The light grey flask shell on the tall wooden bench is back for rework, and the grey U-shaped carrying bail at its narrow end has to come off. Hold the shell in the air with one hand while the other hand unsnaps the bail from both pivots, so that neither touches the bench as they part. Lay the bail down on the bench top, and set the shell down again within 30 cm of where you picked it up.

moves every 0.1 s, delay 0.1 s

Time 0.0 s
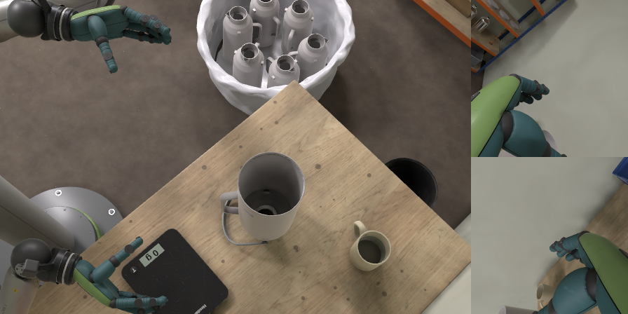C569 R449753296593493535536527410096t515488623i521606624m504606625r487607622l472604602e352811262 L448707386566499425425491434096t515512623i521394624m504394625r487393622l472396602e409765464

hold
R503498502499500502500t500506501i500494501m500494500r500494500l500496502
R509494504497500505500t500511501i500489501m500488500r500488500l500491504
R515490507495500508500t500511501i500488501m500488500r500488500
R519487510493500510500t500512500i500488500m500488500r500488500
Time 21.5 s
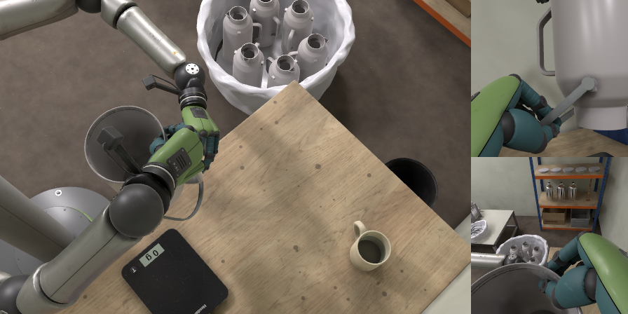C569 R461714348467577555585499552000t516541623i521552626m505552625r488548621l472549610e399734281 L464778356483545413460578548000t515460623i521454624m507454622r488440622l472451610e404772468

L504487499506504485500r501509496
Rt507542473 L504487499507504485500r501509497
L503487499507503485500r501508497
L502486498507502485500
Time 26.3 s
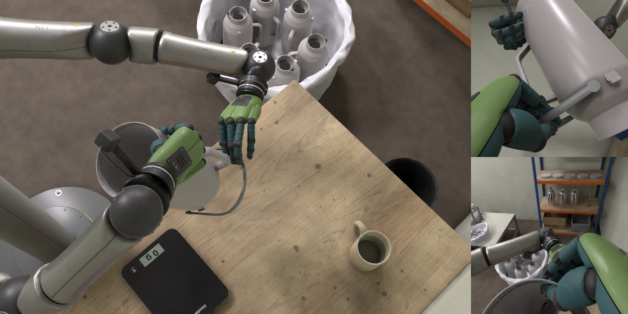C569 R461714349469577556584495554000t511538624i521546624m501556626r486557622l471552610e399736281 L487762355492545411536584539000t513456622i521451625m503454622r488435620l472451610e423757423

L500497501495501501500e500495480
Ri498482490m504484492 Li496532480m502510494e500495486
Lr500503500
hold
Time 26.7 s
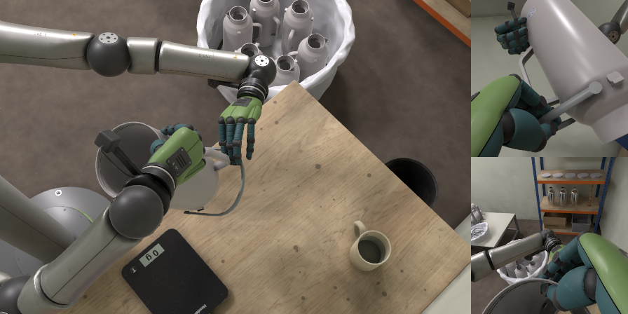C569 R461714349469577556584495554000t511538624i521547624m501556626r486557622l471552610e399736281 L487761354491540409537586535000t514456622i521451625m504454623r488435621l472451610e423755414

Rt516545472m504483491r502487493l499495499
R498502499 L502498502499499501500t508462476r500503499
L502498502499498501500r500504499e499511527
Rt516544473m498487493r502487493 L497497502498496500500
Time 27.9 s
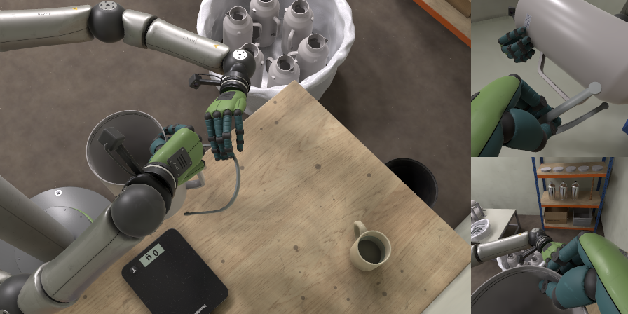C569 R461715349466576555584500553000t515540624i521551625m501551624r488550617l472547608e400735281 L483758356504535406533588534000t513456622i521452625m504455623r487437621l472451610e418767443

L503494504t506474488i497525486m501507496
L504494504t506474487
Rm500488493 L503496503t506473487m501506496r500501500
R500500500500500500500 Lt504471486m498504498r500501500
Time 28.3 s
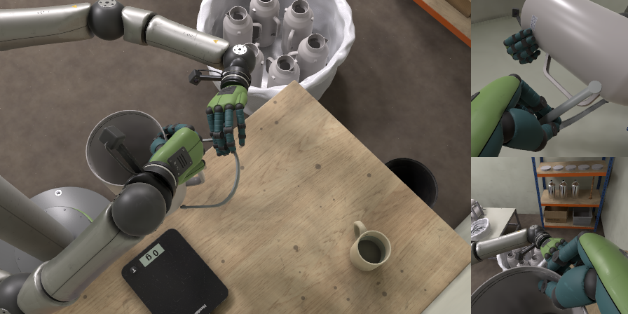C569 R461714349465576554584500553000t516540624i522551625m506552625r488550618l474547608e400734282 L484755357505535406533588534000t516458623i521451625m507455623r487436621l472451610e418766445

hold
Li497527485
Lt505473486m500505497
Rt513542472i497474485r500499500 L505503500500497501500
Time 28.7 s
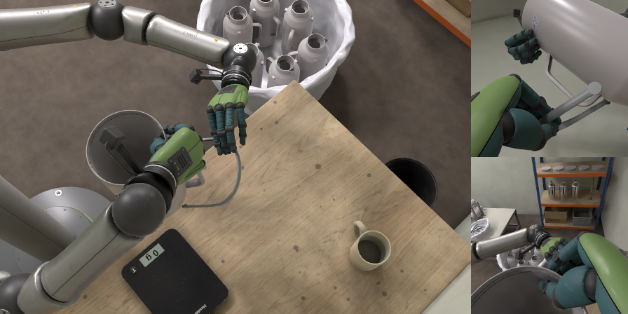C569 R461715349465576555584500553000t515540624i522551625m502552624r488550618l474547608e400735282 L484755357505535406533588534000t514457623i521451625m504454623r487436622l472451610e418765444

L512507500501494502500
R501501499500501500500 L517511501502491504500
R503503498500502500500 L519513501502489505500r500502499
R506505497500503501500 L520515503503488506500
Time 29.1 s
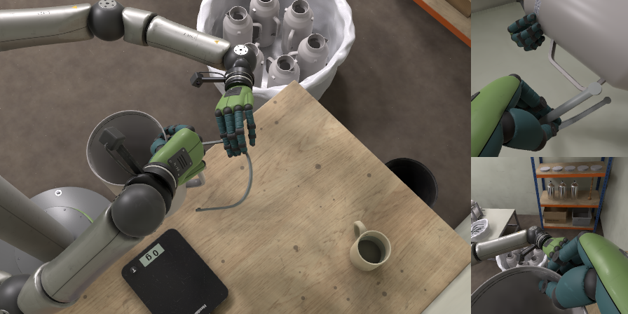C569 R461715348466576555585500553000t515540624i521551625m502552624r488550618l474547608e400735281 L490759358513537408525589539000t514457623i521452625m505454623r487436622l472451610e418766444

R509507497499504501500 L521517505503486506500i497527484
R511509496499506501500 L521520507503484507500r500501500
R512511496500507501500 L518522509503484507500
R514513495500508501500 L517522510504484507500t506469484i497528483m500506496
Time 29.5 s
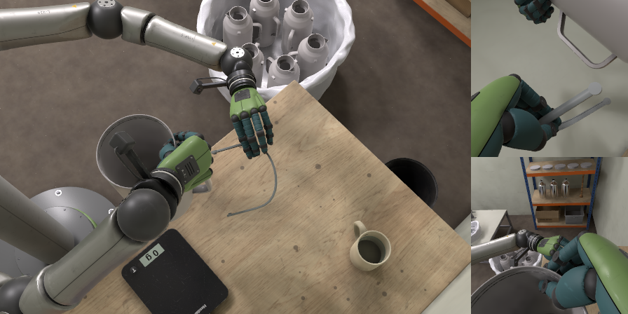C569 R465719347469576557589501546000t515540624i521551625m502552624r488550618l474547608e399736281 L500767360528543414507588547000t514457623i521452625m505454623r487436621l472451610e416769447

R516515494500509501500i497473485m503488493r500500501e498506493 L517523510504483507500t505473487i497526485m500505497
R518516494500510501500 L517522510503483507500t506472486i497527484m501506497r501502499
R519517493500510501500 L517523509503483507500t506473487
R520518493500511501500 L517523510503484508500m501505497
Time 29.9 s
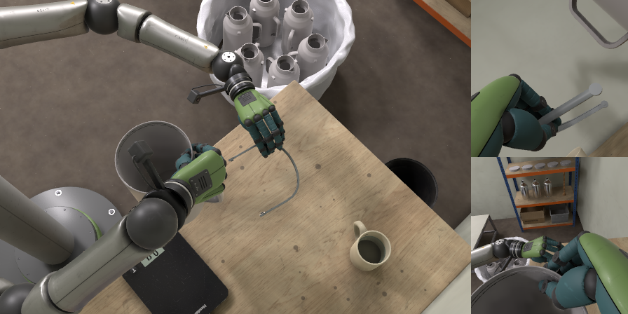C569 R473726344477576561594502533000t515540624i521550625m501552624r488551619l474547608e399740278 L508778365543552426485585550000t513457623i521452625m504454623r487436621l472451610e413772453

R520518492500511501500 L517523510503484508500r500501500
R520517493500511501500t512542472i497473484m504487492r500498500 L517522509504483507500t506472486
R520518493500511501500 L517523508504483507500t507470484i497528483m501506496
R520519493500511501500 L518522509503484507500m502507496r500502499
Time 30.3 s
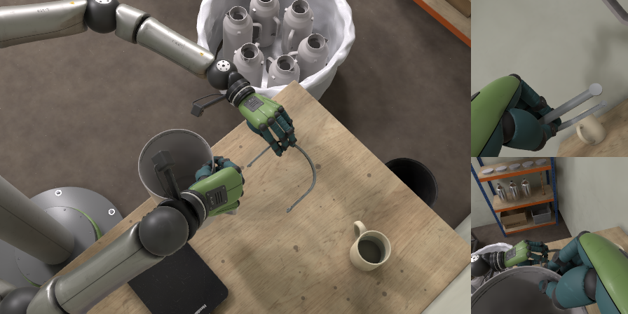C569 R482734341486575565598503517000t515540624i521550625m501551624r487550620l474547608e399743277 L516788370554561442463579548000t513457623i521452625m503454623r487436621l472451610e412774455

R519518493500511502500 L518522509503484507500t508466480i496531480m502508495r500503499
R519518493500511502500 L517523509504483508500t509462477i496533478m502509495
R520518493500511501500 L517525509504484508500t509462476m502509494
R519517494500511501500 L512530509505487508500t509462476m500509495
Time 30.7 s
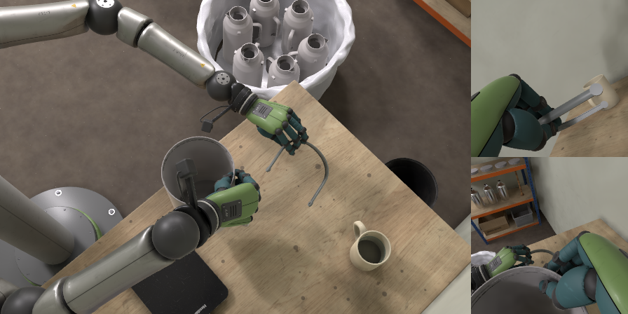C569 R491742338496575566600505501000t515540624i521550625m501551624r487550620l474547608e399746278 L524799374558570459443571540000t514456623i521452625m505454623r487436621l472451610e413772452

R519517494500511501500 L505536508505489509500
R518516494500510501500 L498536508505493509500
R516514494500509501500 L493533507504497508500i496534477
R513512495500507501500 L492528505503499506500
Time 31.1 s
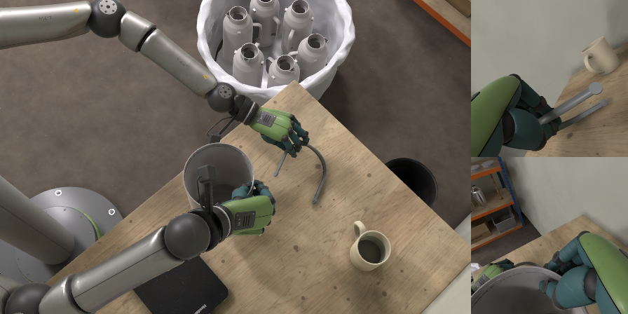C569 R500750335505574567599506485000t515540624i521550625m501551624r487550620l474547608e400749280 L525815378553580472429560537000t515456623i521452625m506455623r487436621l472451610e416769448

R511510497500506501500 L492523504503500505500m499508495
R509509497500505501500i497473484m504486492r500499500 L493519502503501505500
R507506497500505501500 L495514501502501504500
R504503498 L497508500501500502500t508466480i496531480m500507496
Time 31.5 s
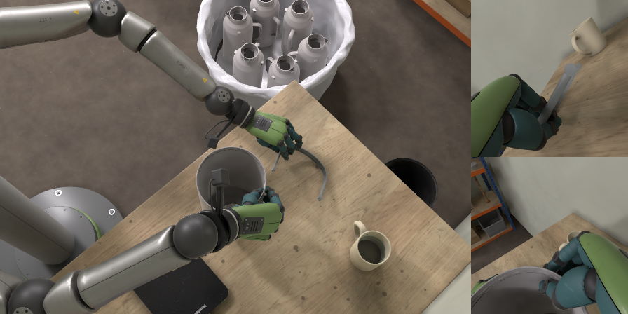C569 R505754334511574566597507477000t515540624i521550625m502552624r487550620l474547608e400750282 L522824380548584476425554539000t514456623i521453625m505455623r487435621l472451610e416768448

R502501500 L499504500t507473486i496527483m499505497r501502500
Li497526484r501503499
Lt505481492i499508496m502501499r501502500l500497500
Lt506478489i498510494m502503498l500496500
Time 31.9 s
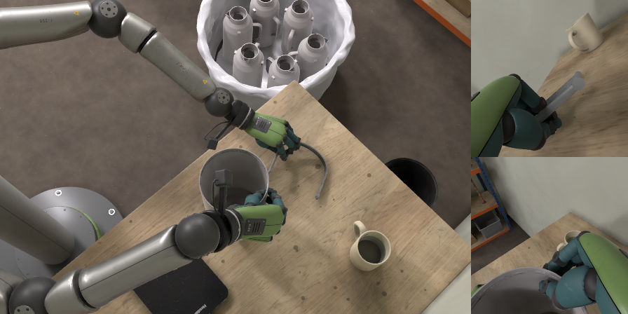C569 R506755334512575566597507475000t515540624i521550625m503552624r487551620l474547608e401750283 L522826380547585476424553539000t512455622i521455624m503454623r488437621l472451610e416769448

Lt506474486i498513493m502504497r500502500
Lt507464476i495521488m501510495r500504499
Lt507464475m501510494r500504499
R500503499 Lt506477486i498512493m500503497r500500499l499495500
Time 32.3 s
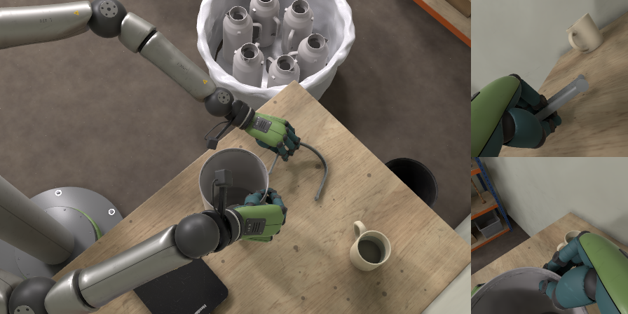C569 R506755334512575566597507475000t515540624i521550625m503552624r487551620l474547608e401750283 L522826380547585476424552539000t514451621i521451625m505451624r488440620l472447609e416768448

R501508499501500501500e499502497 L500499500t503505500i500492500m500486502r500491501l499490501
R501512500 Lt502527504i500478501m500480502r500487501l500481500
R501512500 L500498500t502529504i501483501m499480502r500488501l500485500
R500511500500500501500 L499498501i500484500m500486500r499492501l502486499
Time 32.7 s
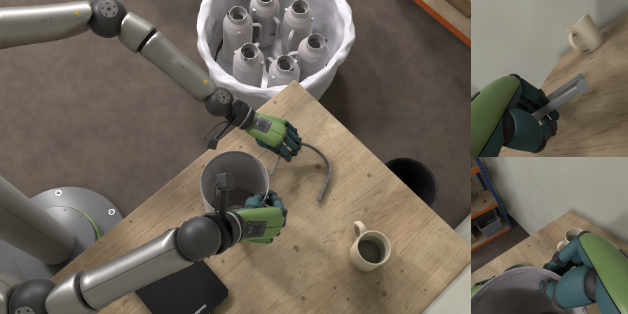C569 R506759334511574566597508475000t515540624i521550625m503552624r487551620l474547608e400751282 L522825380547585476424552539010t515463623i521438625m503437626r488430621l471434610e416768448

R500510499 L499498501r499495500l502490498
R501509500500500501500 L498498501i499496500r499498500l502491498
R501507500 L498498501l503493499
R500506500500500501500 L498498501r500502500
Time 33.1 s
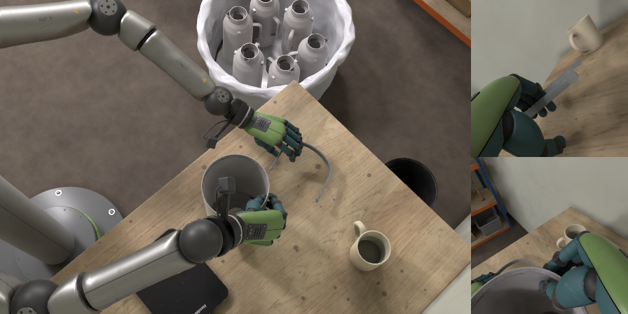C569 R507763334511574566597508475000t515540624i521550625m503552624r487551620l474547608e400753282 L521824381547585476424552539036t515479624i521427625m504427625r488422622l471423608e416767449

R500505499 L497498501r500504500l503497500
R500503500 L497498502r499505500l504499500
R500502500 L497499502r499506500
Ll504499500e500496502
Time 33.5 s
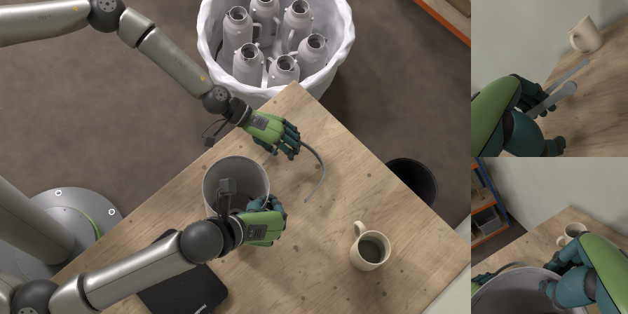C569 R507765334510574566596509475000t515540624i521550625m503552624r487551620l474547608e400754282 L520824381547585476424552539037t515479624i521427626m504427625r488424622l472423609e415767450

R500502500 Lr499505500l505499500
hold
L500500500r499504499
Lr499504499l504498499
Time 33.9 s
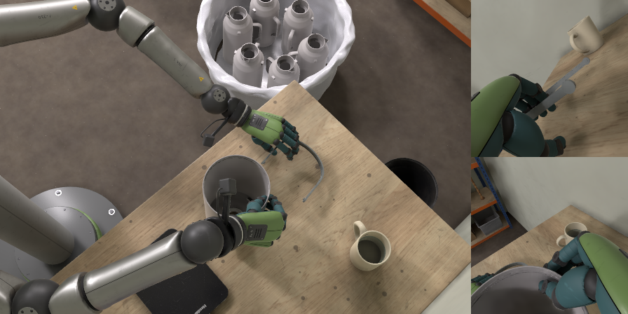C569 R507765334510574566596509475000t515540624i521550625m503551624r487550620l474547608e400754282 L520824381547585476424552539037t515479624i521427626m504427625r488426622l472425609e416766451

Lr498504499
hold
Rt511543472i497472483m502487492 Ll504497500
Ll505497500
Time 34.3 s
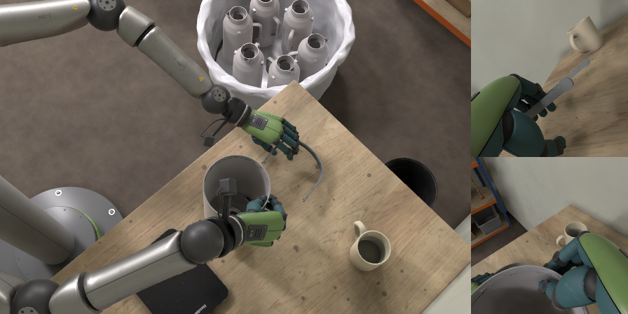C569 R507765333510574566596509475000t515540624i521550625m503551624r487550620l474547608e400754282 L520824381547585476424552539037t515479624i521427626m504427625r487428621l471426609e416766451

L500501500500500501500r499502500
L500501499501501504500l505496500
L500501499501501508500
L500502500502501510500l506496499
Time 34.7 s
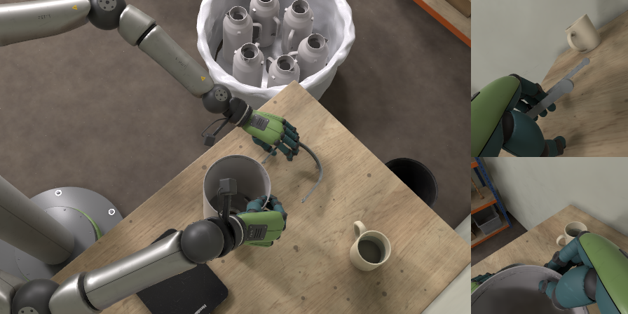C569 R507765334510574566596509475000t515540624i521550625m504551624r487550620l474547608e400754282 L519824381543587476423549540037t515479624i521427626m504427625r487427622l471425609e417763450

L500503500502501512500
L501502500502501513500
L502500501503500513500e509465459
L502498500502501510500e505481472
